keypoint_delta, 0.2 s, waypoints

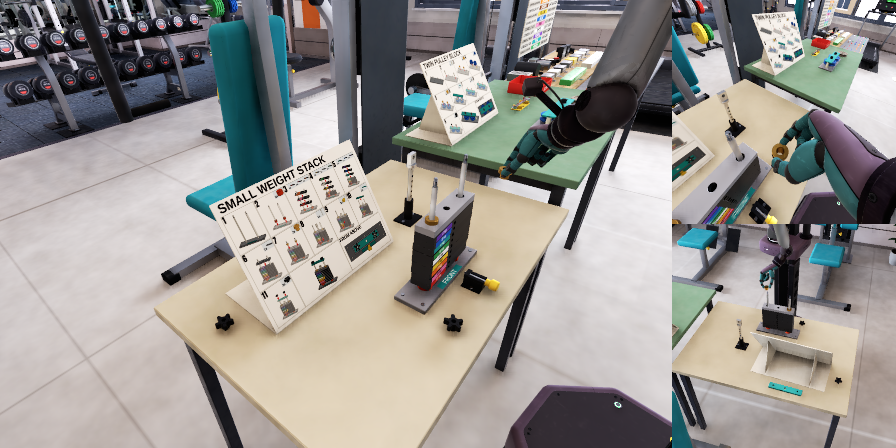R 343 370 733, -45 87 21, 42 0 91, 11, tips 16 29 124, 16 65 125, 7 45 63, -10 43 56, -22 42 51. Base. Camera 640, -3 56 83, 100 5 0

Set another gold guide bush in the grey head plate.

R447437538495496475475497457t501515495i502485495m500500500r500500500l501499501 B500500500
